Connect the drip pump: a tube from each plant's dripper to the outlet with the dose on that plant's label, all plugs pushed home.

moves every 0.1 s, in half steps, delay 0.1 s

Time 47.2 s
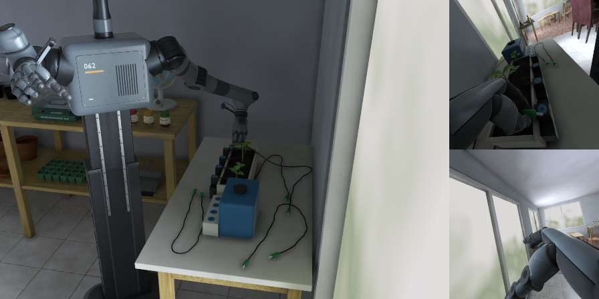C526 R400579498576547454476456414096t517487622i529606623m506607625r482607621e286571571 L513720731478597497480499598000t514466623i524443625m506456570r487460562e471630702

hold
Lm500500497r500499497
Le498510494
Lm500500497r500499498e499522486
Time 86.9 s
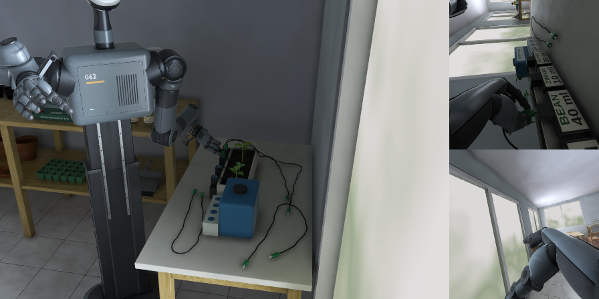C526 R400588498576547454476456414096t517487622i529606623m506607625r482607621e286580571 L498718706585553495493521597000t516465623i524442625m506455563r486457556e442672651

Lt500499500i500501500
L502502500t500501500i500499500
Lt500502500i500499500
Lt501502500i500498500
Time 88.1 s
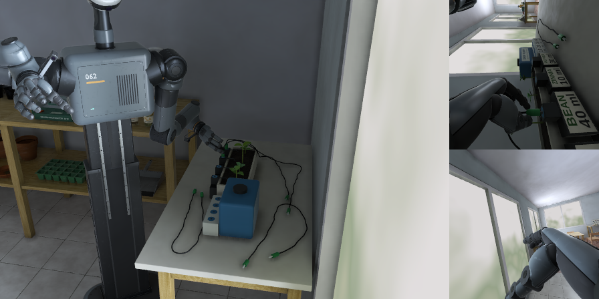C526 R400588498576547454476456414096t517487622i529606623m506607625r482607621e286580571 L499715706582556490494526596003t516467624i525439625m506456573r487460565e441671653

Lt501490497i499511496m500500499r500500499
Lt502482494i499519492m500500497r500500497
L500502500500500500500t503474489i498525487
L500508502t503475489m500500497r500500497
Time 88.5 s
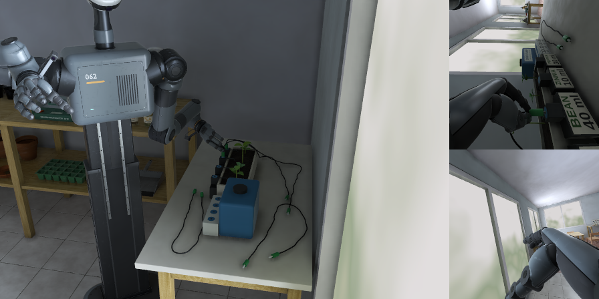C526 R400588498576547454476456414096t517487622i529606623m506607625r482607621e286580571 L500714706580558488494528596000t518462623i524445625m506456573r487460565e439671655

L500514502i498525486m500500497r500500497
L500520502t503472487i498528484m500500497e510502505
L500526502m500500497r500500497e514502505
L502530504m500500497e514502505
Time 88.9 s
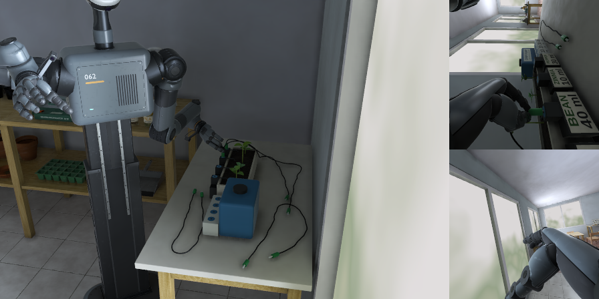C526 R399588497576547454476456414096t517487622i529606623m506607625r482607621e286580571 L499715707581558488495528596000t517460622i524445625m506456569r487460561e440671655

L504526504m500500497r500500497e512500507
L504526504m500500497r500499497e508502505
Lm500500497
hold
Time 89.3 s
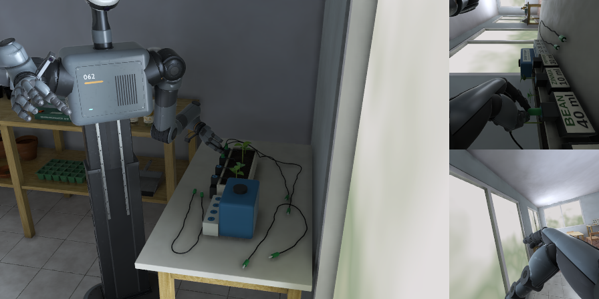C526 R399589497576547455475456414096t517487622i529606623m506607625r482607621e286580571 L499716707581557487495529596000t515458622i524443625m506456566r487459558e442671656

L506524502m500499498r500499499
Lt505477489i498529485
L504516500t505479490i498527486r500498499
L504506498t504481492i498525488e488500495
L502498496t504482492i498524489e484498495
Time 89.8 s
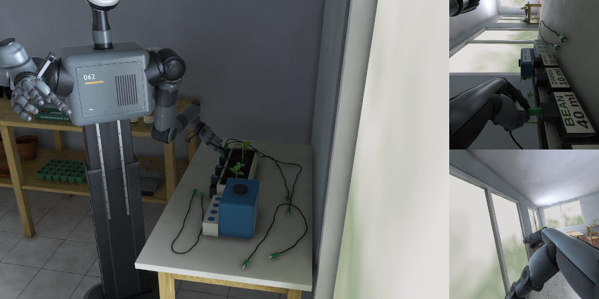C526 R399589497576547455475456414096t517487622i529606623m506607625r482607621e286580571 L499716707581557487495529596000t515459622i524443625m506455563r486458556e442671656

L500490496t504483493i498522490e486498493
L500490496
hold
hold
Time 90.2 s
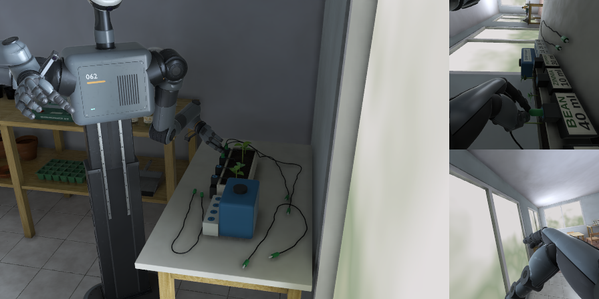C526 R400588498576547454476455414096t517487622i529606623m506607625r482607621e286580571 L499715707580559488494529596000t515459622i524445625m506455563r486457556e440671655

L498494500t503483493
Li498520491
L500498500500500500500t503491496i499513494m500501503r500501503
L500504500t502504500i500499499m500502507r500501505
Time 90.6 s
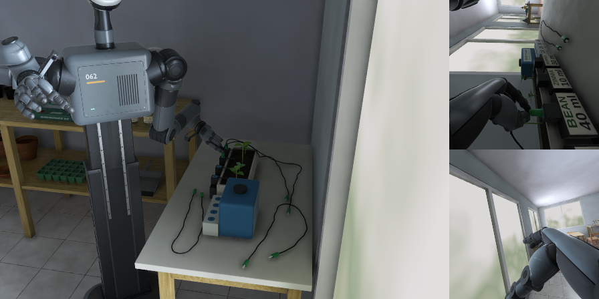C526 R400588498576547454476455414096t517487622i529606623m506607625r482607621e286580571 L499715706580558488494529596000t515460622i524445625m506455563r486457556e440671655

Lt501513501i501489500m500500508r500502508
L498502500500500504500t501515501i501487500m500499507
L496500500501496512500t500513501m500499506r500501505e509504487
L492496499500490522500t500505500i500496500m500500504r500501503e512506475
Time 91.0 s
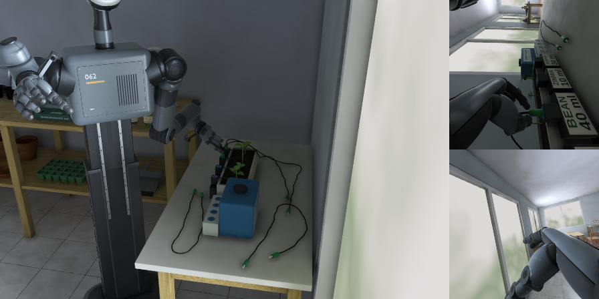C526 R400588498576547454476456414096t517487622i529606623m506607625r482607621e286580571 L499715706580559487494529596007t517470623i525437625m506456571r487459563e440671655

L488490497500488530500e508506471
L480484499501486534500e498504474
L476474500501486534500e490500479
L476468502500486532500e483498489
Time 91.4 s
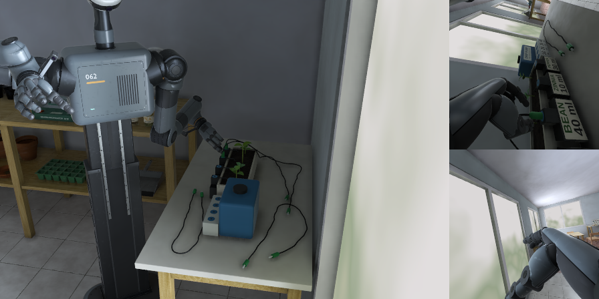C526 R400588498576547454476456414096t517487622i529606623m506607625r482607621e286580571 L496714706567574494480525595014t517475623i525433625m506456575r487460566e441672650

L486478501499492520500
L496492502
L500500500498500502500
hold
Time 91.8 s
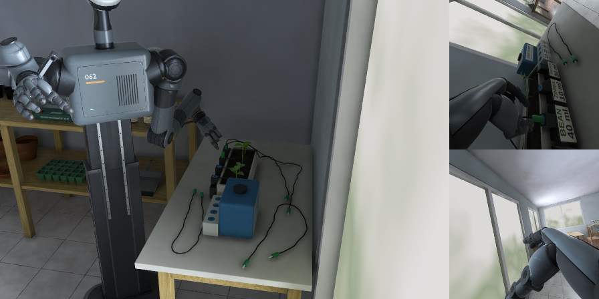C526 R400588498576547454476456414096t517487622i529606623m506607625r482607621e286580571 L492710707555583498471522593014t517475623i525433625m506456575r487460566e439672648

hold
L506486506500492498500
L511468513498482496500e523504488
L521452518496472496500e544508481
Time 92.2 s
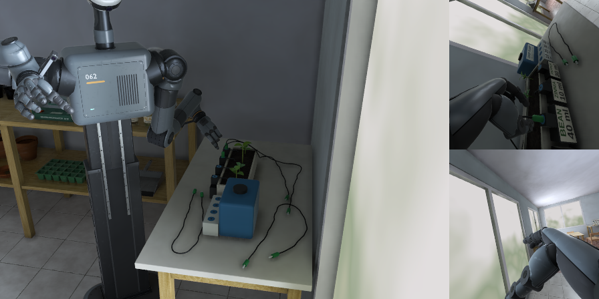C526 R400588498576547454476456414096t517487622i529606623m506607625r482607621e286580571 L493709707555583499468522592014t517475623i525433625m506456575r487460566e439672648

L533438516494466498500e558508476
L549428512494462500500e572506473
L562424503492462499500e572502469
L577434486490462503500
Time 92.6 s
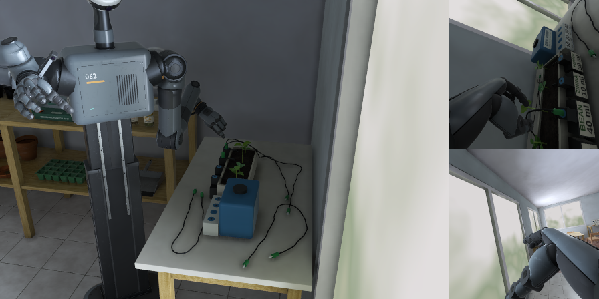C526 R400588498576547454476456414096t517487622i529606623m506607625r482607621e286580571 L498698711556582508451525583014t517475623i525433625m506456575r487460566e451673643

L587450468487464507500t500498500i500502500e538496453
L592470455483468513500e534494448
L592488445479472516500t501492499i500507498m500500498r500500499e538492451
L591506440476478520500t500497500i500502500m500501500r500500501e539490457
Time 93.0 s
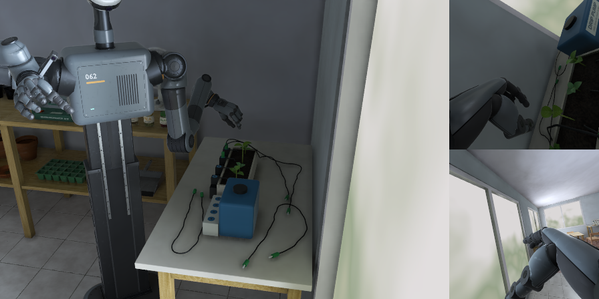C526 R400588498576547454476456414096t517487622i529606623m506607625r482607621e286580571 L517685706547587515427529562012t517474623i525434625m506456575r487460566e461673634

L589518438474484522500t501495499i500505499m500500499r500500499e539488467
L585530438472488524500t500502501i500498501m500500501r500500501e538486475
L581538440472490524500t500498500i500502500e538486481
L577546439472492524500t500492498i499507498m500500498r500500498e539488487
